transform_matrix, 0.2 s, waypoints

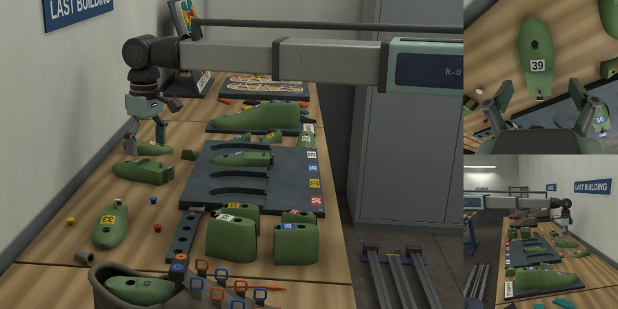R 857 -218 71, -1 -1 -100, -46 -89 1, 91. Camera 547 1041 517, 8 -94 -34, -100 -9 2
matrix: 0.889 -0.458 -0.007 0.857 -0.458 -0.889 -0.009 -0.218 -0.002 0.011 -1.000 0.071; gripper: 0.091

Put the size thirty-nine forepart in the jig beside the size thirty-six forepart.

matrix: 0.888 -0.459 -0.003 0.863 -0.459 -0.888 -0.008 -0.215 0.001 0.009 -1.000 0.064
